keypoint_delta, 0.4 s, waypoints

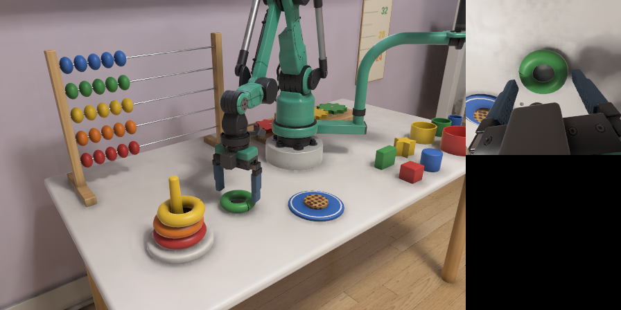R -5 361 651, 0 100 0, -82 0 57, 76. Camera 898, -2 40 92, 100 4 0

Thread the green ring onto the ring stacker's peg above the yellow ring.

R500519500504500498496500503
